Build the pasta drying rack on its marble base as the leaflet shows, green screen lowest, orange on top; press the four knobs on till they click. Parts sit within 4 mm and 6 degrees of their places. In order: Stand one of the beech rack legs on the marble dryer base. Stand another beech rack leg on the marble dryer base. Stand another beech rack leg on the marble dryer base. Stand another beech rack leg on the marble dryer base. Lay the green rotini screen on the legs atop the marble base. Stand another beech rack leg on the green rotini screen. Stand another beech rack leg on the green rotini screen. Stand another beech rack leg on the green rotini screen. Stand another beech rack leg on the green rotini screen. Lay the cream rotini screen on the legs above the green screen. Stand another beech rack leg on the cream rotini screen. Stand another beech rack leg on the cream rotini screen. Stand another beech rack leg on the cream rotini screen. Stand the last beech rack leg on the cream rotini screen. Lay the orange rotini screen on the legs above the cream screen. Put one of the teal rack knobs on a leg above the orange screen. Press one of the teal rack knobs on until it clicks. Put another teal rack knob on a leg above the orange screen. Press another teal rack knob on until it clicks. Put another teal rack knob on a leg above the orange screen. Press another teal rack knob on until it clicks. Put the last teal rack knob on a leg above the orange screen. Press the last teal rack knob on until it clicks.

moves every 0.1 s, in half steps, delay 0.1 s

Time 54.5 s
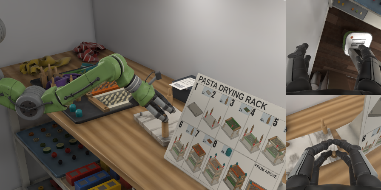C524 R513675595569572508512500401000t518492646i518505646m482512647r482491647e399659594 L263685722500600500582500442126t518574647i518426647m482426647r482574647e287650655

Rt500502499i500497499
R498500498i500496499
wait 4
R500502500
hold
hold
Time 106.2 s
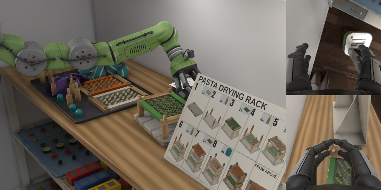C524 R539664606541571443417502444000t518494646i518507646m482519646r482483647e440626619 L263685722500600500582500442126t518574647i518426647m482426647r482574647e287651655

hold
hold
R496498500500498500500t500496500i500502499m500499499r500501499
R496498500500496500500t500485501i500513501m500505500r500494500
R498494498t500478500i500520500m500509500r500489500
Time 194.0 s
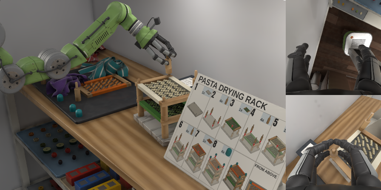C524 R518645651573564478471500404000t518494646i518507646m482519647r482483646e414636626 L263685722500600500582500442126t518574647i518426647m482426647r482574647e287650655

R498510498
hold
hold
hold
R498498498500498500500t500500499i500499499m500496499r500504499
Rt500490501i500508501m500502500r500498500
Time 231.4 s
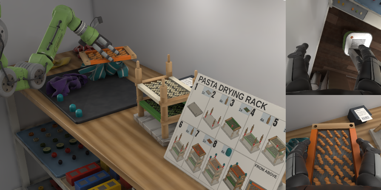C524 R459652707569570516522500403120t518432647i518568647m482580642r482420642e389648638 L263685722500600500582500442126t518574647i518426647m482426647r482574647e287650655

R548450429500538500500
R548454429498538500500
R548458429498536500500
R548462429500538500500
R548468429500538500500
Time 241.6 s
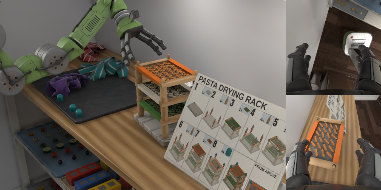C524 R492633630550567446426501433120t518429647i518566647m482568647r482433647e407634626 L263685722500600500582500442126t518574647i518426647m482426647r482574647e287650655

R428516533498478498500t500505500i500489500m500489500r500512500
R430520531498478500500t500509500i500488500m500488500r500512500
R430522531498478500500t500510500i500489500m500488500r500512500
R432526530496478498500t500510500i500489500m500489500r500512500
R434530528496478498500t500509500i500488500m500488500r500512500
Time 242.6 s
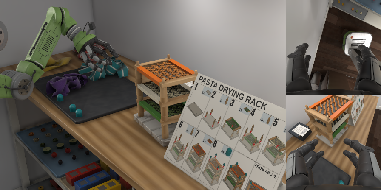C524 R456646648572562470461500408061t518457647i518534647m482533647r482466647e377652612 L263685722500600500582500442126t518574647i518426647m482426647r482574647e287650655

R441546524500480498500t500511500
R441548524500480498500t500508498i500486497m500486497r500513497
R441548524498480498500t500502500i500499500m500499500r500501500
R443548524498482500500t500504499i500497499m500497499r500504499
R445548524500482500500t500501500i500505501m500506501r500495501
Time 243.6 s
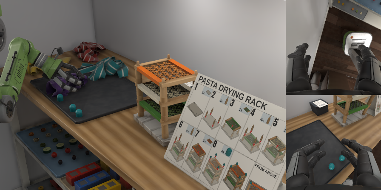C524 R424672663582557498497500400044t518470646i518530646m482530646r482470646e368664592 L263685722500600500582500442126t518574647i518426647m482426647r482574647e287650655

R473546512500490500500
R484538505
R494528500
R498514500
R500504500
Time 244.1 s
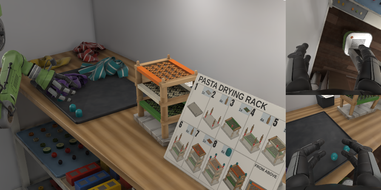C524 R419682665582557502503500400044t518470646i518530646m482530646r482470646e368666589 L263685722500600500582500442126t518574647i518426647m482426647r482574647e287650655

hold
hold
hold
R500500498
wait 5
R502500498
hold
hold
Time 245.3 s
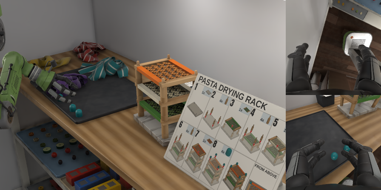C524 R419683665582557502503500400044t518470646i518530646m482530646r482470646e368667589 L263685722500600500582500442126t518574647i518426647m482426647r482574647e287650655

hold
R502518498t500504500i500495500m500495500r500504500
R502536496
R502544496r500504500
R502542496t500504500i500495500m500495500r500504500
R500532498m500495500r500504500
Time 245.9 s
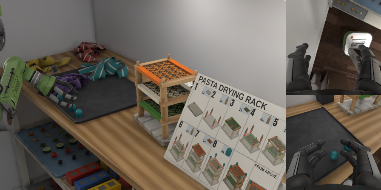C524 R420690665582557502503500400036t518474646i518525646m482525646r482474646e368669587 L263685722500600500582500442126t518574647i518426647m482426647r482574647e287650655

R500518498t500504500i500496500r500504500
R500508498t500504500i500496500m500495500r500504500
Ri500496500m500496500r500504500
Rt500504500i500496500m500495500r500504500
Ri500496500m500500501r500499500
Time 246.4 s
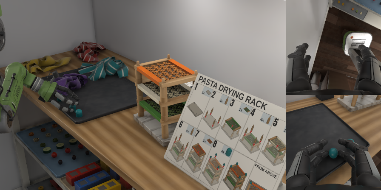C524 R420694665582557502503500400023t518480646i518519646m482519647r482479646e368669587 L263685722500600500582500442126t518574647i518426647m482426647r482574647e287650655

Rt500503501i500496500m500501500r500499500
Rt500503500i500496500
Rt500504500i500496500m500500499
Rt500505500i500496500
Ri500495500
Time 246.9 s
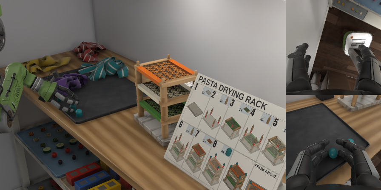C524 R420694665582557502503500400011t518486646i518513646m482519646r482479647e368669587 L263685722500600500582500442126t518574647i518426647m482426647r482574647e287650655

Rt500504500i500495500
Rt500505500i500495500
Ri500495500
Rt500504500i500495500
Rt500501500i500499500m500499500r500501500
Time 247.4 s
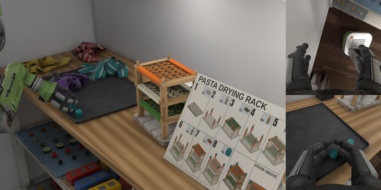C524 R420694665582557502503500400000t518492647i518506647m482519646r482479647e368669587 L263685722500600500582500442126t518574647i518426647m482426647r482574647e287650655

Rt500504498i500494497m500493498r500507498
Rt500503500i500498499m500498500r500503500
Rt500501500i500498499r500501500
Rt500503499i500495498m500496499r500504499
Rt500503498
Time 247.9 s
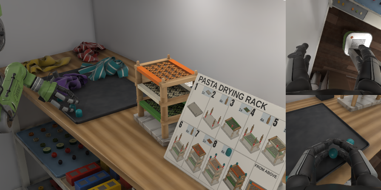C524 R420694665582557502503500400000t518493647i518506647m482518647r482480647e368669587 L263685722500600500582500442126t518574647i518426647m482426647r482574647e287650655

R500484500t500504498i500493497m500495498r500506498
R500462500i500493498
R500438498
R500420498r500505499
R500412498500500500500e499484520
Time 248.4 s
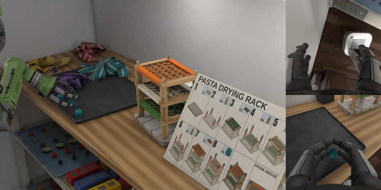C524 R420684665582557503503500400000t518493647i518505647m482518646r482480646e368666589 L263685722500600500582500442126t518574647i518426647m482426647r482574647e287650655

R500408498i500495497e500482526
R506408496t500503498
R516410493500504500500
R537418482500508500500i500495498
R560428470500510500500
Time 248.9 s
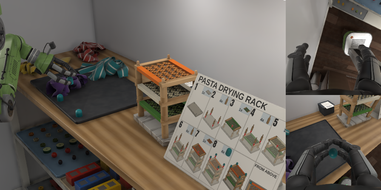C524 R424657663582558501501500400000t518493646i518505646m482518646r482480647e368660596 L263685722500600500582500442126t518574647i518426647m482426647r482574647e287650655

R576440461500514498500t500503499
R584450459500516498500
R589454456500516498500
R591454456500516498500
R589454456500518498500
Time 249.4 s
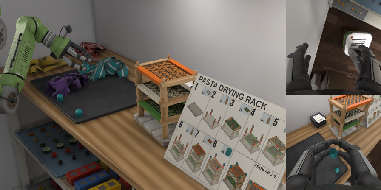C524 R447643652581558489487500401000t518493646i518505646m482518646r482480647e372656605 L263685722500600500582500442126t518574647i518426647m482426647r482574647e287650655

R589456456500518498500i500496498
R591462456500516498500
R595464454500516498500
R595470454500516500500
R595474454502516498500
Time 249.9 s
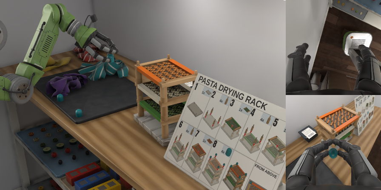C524 R470633641578558477473499404000t518493646i518505646m482518646r482480647e386650615 L263685722500600500582500442126t518574647i518426647m482426647r482574647e287650655

R597478452502518498500
R597482452500518498500
R597488454500516498500
R599492454500516498500t500502498
R599498452500518498500
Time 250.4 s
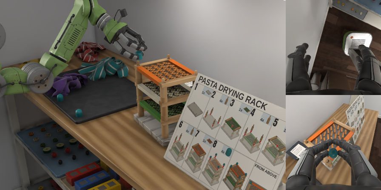C524 R496629627573558464457499410000t518493646i518505646m482518646r482480647e405643619 L263685722500600500582500442126t518574647i518426647m482426647r482574647e287650655

R599502452500518498500
R599504454502516496500t500503499
R597506454502516496500
R595508454500516498500
R591508458500514498500
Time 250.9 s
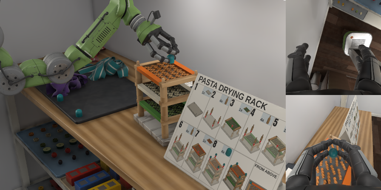C524 R526630613565558451440499420000t518492646i518505646m482518646r482480647e424634619 L263685722500600500582500442126t518574647i518426647m482426647r482574647e287650655

R576506465502512498500
R552504475502508498500
R529502486500504496500t500502499
R510500497
Ri500497498
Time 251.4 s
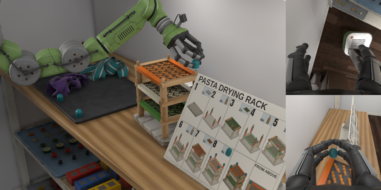C524 R539631606561557446434499425000t518492646i518505646m482518646r482480647e434627618 L263685722500600500582500442126t518574647i518426647m482426647r482574647e287650655

R498498502
R498498500i500497499
hold
hold
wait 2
R494496500
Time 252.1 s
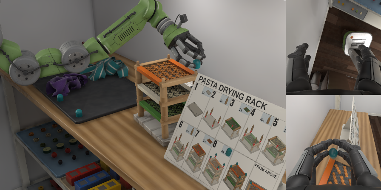C524 R540631607562557446435500424000t518492646i518505646m482518646r482480647e434627618 L263685722500600500582500442126t518574647i518426647m482426647r482574647e287650655

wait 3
Rt500503499
hold
hold
R496500496
R494504494
R496508496
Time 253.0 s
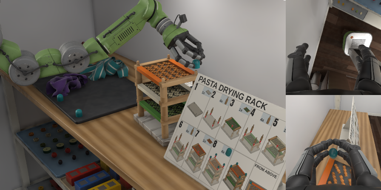C524 R539632606562557446435500424000t518492646i518505646m482518646r482480647e433628618 L263685722500600500582500442126t518574647i518426647m482426647r482574647e287650655

R496510498
R496514500
R498518500
R498518500
R496514498
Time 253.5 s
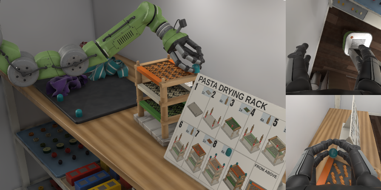C524 R539636606562557446434500424000t518492646i518505646m482518646r482480647e432630618 L263685722500600500582500442126t518574647i518426647m482426647r482574647e287650655

hold
hold
R498498500
Rt500502499
hold
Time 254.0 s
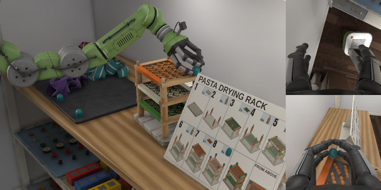C524 R539637606562557446435500424000t518492646i518505646m482518646r482480647e432631617 L263685722500600500582500442126t518574647i518426647m482426647r482574647e287650655

hold
Rt500499499i500500499m500497499r500503498
R496498498500502500500t500490500i500511500m500503500r500499499
R496498498500504500500t500482501i500521501m500507501r500494500
R498496500500504500500t500482501i500521501m500508501r500494501
R498482500t500490500
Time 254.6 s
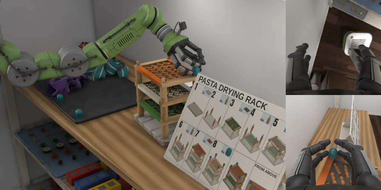C524 R539637606561557445433500426030t518476647i518522647m482523647r482476646e433630618 L263685722500600500582500442126t518574647i518426647m482426647r482574647e287650655

R498462500i500506500
R505456510r500499500
R515464521
R520482527i500499500
R516500523502498500500t500501501
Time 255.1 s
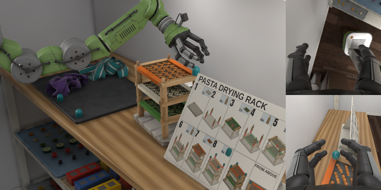C524 R541629609561557445433500426039t518473646i518528647m482526647r482474647e437622621 L263685722500600500582500442126t518574647i518426647m482426647r482574647e287650655

R509510511
R502512502500498500500
R500514496
R500516496500498500500
R502520496
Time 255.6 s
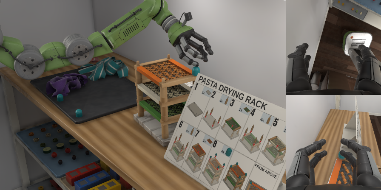C524 R544631611562557445434500425037t518474647i518527647m482525646r482474647e437622621 L263685722500600500582500442126t518574647i518426647m482426647r482574647e288650655

R502524496
R502524496m500504501
R502524496502498502500
Rm500505502
hold
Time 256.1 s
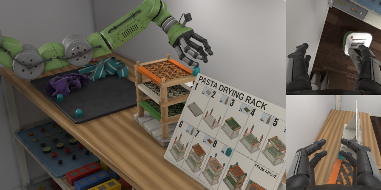C524 R544632611562556446435500424037t518474647i518527647m482524645r482474647e437623621 L263686722500600500582500442126t518574647i518426647m482426647r482574647e287650655

R502516498m500506503
R500508500
R494496498m500506503
R490486493m500506502
R479492481
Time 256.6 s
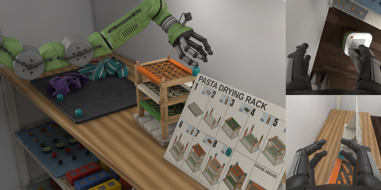C524 R543631612562558446435499424037t518474647i518527647m482528648r482474647e437623621 L263685722500600500582500442126t518574647i518426647m482426647r482574647e287650655

R468506470m500499500
R472522476500500498500m500497499
R487526489m500496499
R498520498m500497499
hold
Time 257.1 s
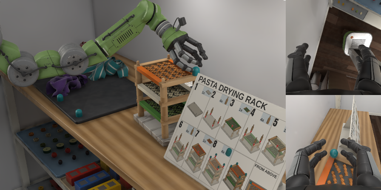C524 R539635607562557447435500424037t518474647i518527647m482527647r482474647e432630618 L263685722500600500582500442126t518574647i518426647m482426647r482574647e287650655

hold
R496498500
hold
R496498498
hold
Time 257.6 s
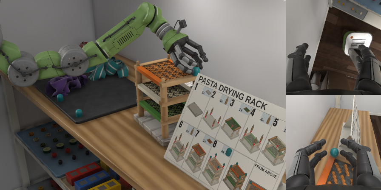C524 R539636607562557446435500424037t518474647i518527647m482527647r482474647e432630618 L263685722500600500582500442126t518574647i518426647m482426647r482574647e287650655

hold
R498504500t500502500i500498500m500498500r500502500
R498508500t500506500i500495500m500494500r500506500
R498506500500502500500i500495500
R496502498500504500500t500506500i500495500m500494500r500506500
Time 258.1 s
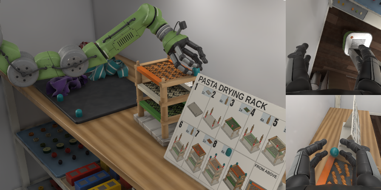C524 R539637607562557446434500425029t518478647i518523647m482523647r482478647e432631618 L263685722500600500582500442126t518574647i518426647m482426647r482574647e287650655

Rt500506500i500495500m500494500r500506500
R498498500500502500500t500506500i500495500m500494500r500506500
R498496500500504500500t500506500i500495500m500499500r500502500
Rt500506500i500495500m500499499r500500499
R498498498500504500500t500506500i500494500r500500499
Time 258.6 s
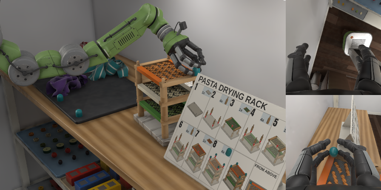C524 R539638607560557444432500427010t518489647i518515647m482520647r482481647e433630619 L263685722500600500582500442126t518574647i518426647m482426647r482574647e287650655

Rt500506500i500494500
R496498500500502500500t500506500i500494500
R496496500500504498500i500494500
Ri500494500
R498496500500504500500t500502499i500497499m500496499r500503499
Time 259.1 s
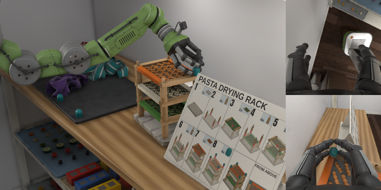C524 R539638607559557442430500429000t518495647i518508647m482520647r482481647e434629619 L263685722500600500582500442126t518574647i518426647m482426647r482574647e287650655

R498494498t500506497i500493496m500491497r500508498
R498492498500500500500t500505498i500495497m500493498r500506499
R496490498500496500500t500504498r500505498
R496490498500492500500r500505498
R496494498500490500500
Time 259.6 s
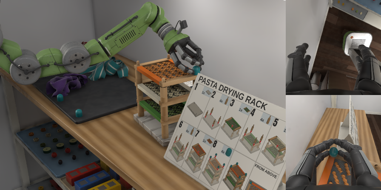C524 R539636607560557444432499427000t518496647i518508647m482519647r482482646e434629619 L263685722500600500582500442126t518574647i518426647m482426647r482574647e287650655

R496494498500490498500
hold
R498496500i500496498
Rt500503498
hold
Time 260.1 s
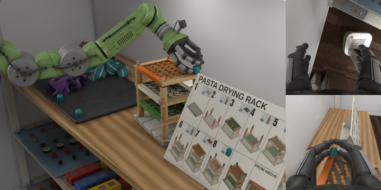C524 R539636607562557446434500425000t518496646i518508646m482519647r482482646e432630618 L263685722500600500582500442126t518574647i518426647m482426647r482574647e287650655

Rt500502499i500496498
R496504498500498500500t500495500i500503499m500498499r500501499
R496508498t500483501i500514501m500505500r500494500
R498506500500496500500t500476500i500521501m500510500r500489500
R498496500t500480500i500519501m500511500r500489500
R498468498i500511500m500507500r500493500
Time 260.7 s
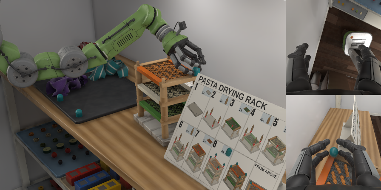C524 R539637607563557447436500423037t518473647i518526647m482527647r482473646e432631618 L263685722500600500582500442126t518574647i518426647m482426647r482574647e287650655

R496438500t500497500
R486416503502498500500
R472410508502496500500
R443426520500492500500
R414454532500488502500
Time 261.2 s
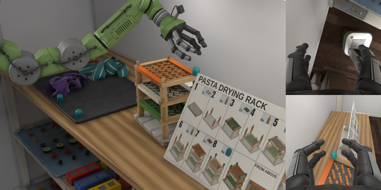C524 R535619609565557449438501421044t518470647i518530647m482530647r482470646e431624619 L263685722500600500582500442126t518574647i518426647m482426647r482574647e287650655

R398474537500484502500
R394486539500484500500
R396492539500484500500
R396496539498484502500
R396502539498486502500
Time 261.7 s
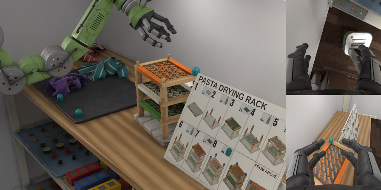C524 R508613619573556461452501412044t518470647i518530647m482530647r482470646e412634620 L263685722500600500582500442126t518574647i518426647m482426647r482574647e287650655

R396508539500486502500
R398514537500484504500
R398520537500484504500
R400526536500486502500
R400532536500484502500
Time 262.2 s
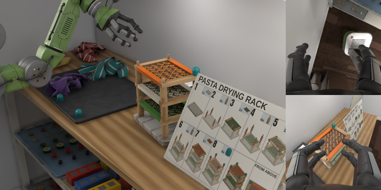C524 R478617632578556473468500405044t518470647i518530647m482530647r482470646e392642617 L263685722500600500582500442126t518574647i518426647m482426647r482574647e287650655

R402538536500484502500
R406544536500484504500
R408548534500486504500
R408552532500486502500
R408554532500484502500
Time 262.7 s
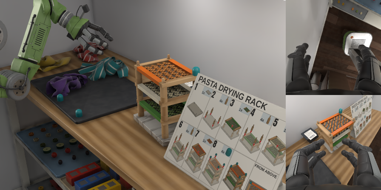C524 R452629642581557486483501401044t518470647i518530647m482530647r482470646e374651606 L263685722500600500582500442126t518574647i518426647m482426647r482574647e287650655

R410554534500484502500
R414558532500486502500
R422568529498488502500
R443586522498490502500
R465602512500494502500
